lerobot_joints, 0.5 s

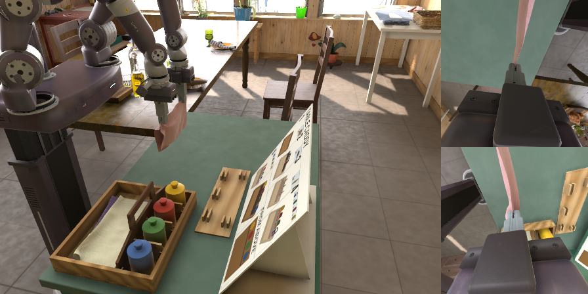R joints -38 16 42 94 1 28 -50, 340 33 1042, 0 1 -100, 100 -4 0, 2. L joints 4 36 -5 139 -2 9 -94, 348 211 1041, 1 1 -100, -100 3 -1, 2. Torso joints 855. Base. Camera 760 -899 1538, -20 83 -52, 97 22 -2
{"right_j1.pos": -38.3, "right_j2.pos": 15.7, "right_j3.pos": 41.8, "right_j4.pos": 94.1, "right_j5.pos": 0.6, "right_j6.pos": 28.1, "right_j7.pos": -49.8, "right_grip.pos": 2, "left_j1.pos": 4.0, "left_j2.pos": 35.7, "left_j3.pos": -4.8, "left_j4.pos": 139.2, "left_j5.pos": -2.2, "left_j6.pos": 9.2, "left_j7.pos": -93.7, "left_grip.pos": 2, "t1.pos": 855.4, "forward.pos": 0.0, "left.pos": 0.0, "turn_left.pos": 0.0}

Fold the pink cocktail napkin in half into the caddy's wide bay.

{"right_j1.pos": -26.2, "right_j2.pos": 7.4, "right_j3.pos": 44.9, "right_j4.pos": 104.1, "right_j5.pos": -0.1, "right_j6.pos": 23.6, "right_j7.pos": -61.2, "right_grip.pos": 0, "left_j1.pos": -13.1, "left_j2.pos": 34.6, "left_j3.pos": -4.4, "left_j4.pos": 138.0, "left_j5.pos": -0.7, "left_j6.pos": 11.2, "left_j7.pos": -78.0, "left_grip.pos": 0, "t1.pos": 855.4, "forward.pos": 0.0, "left.pos": 0.0, "turn_left.pos": 0.0}
